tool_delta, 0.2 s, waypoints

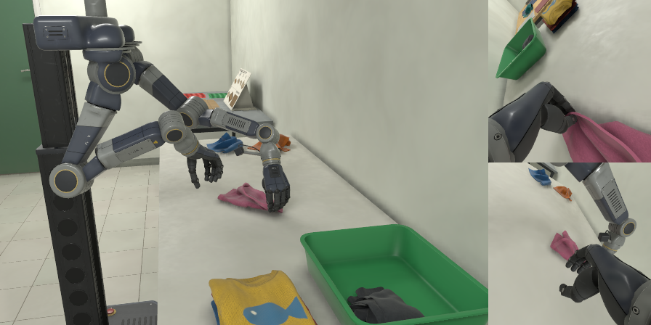R -132 444 1195, 5 100 7, 56 -9 83, 36, tips 15 21 124, 21 72 125, 4 72 125, -12 73 122, -27 75 109. L 77 554 1232, -2 99 11, -19 -11 98, 0, tips 14 -36 124, 17 -50 125, 4 -48 126, -12 -47 122, -28 -49 109. Base. Camera 1377, 0 31 95, 100 1 0

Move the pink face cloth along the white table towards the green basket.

R500500500500500500501t500500500i500500500m500500501r500500500l500500500 L499500501t504474489i502514494m501509495r500500500l500500500 B500500500
